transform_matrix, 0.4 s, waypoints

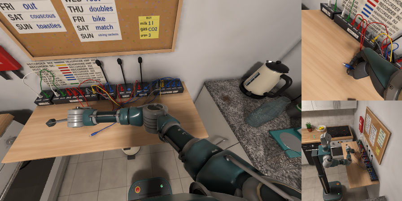R 478 336 940, -4 18 -98, 97 24 0, 6, tips 15 32 125, 15 63 125, 6 43 74, -9 40 66, -21 39 59. Base. Head -7 52. Camera 127 -10 1529, 62 -7 -78, -12 -99 0
matrix: -0.236 0.971 -0.039 0.478 0.955 0.240 0.176 0.336 0.181 0.005 -0.984 0.940; gripper: 0.006; thumb: 0.015 0.032 0.125; index: 0.015 0.063 0.125; middle: 0.006 0.043 0.074; ring: -0.009 0.040 0.066; little: -0.021 0.039 0.059
base: 0.000 0.000 0.000
head: -0.121 0.900

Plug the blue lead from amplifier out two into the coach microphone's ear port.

matrix: -0.248 0.968 -0.043 0.478 0.952 0.252 0.171 0.336 0.177 0.002 -0.984 0.936; gripper: 0.000; thumb: 0.015 0.039 0.124; index: 0.015 0.058 0.125; ring: -0.010 0.040 0.066
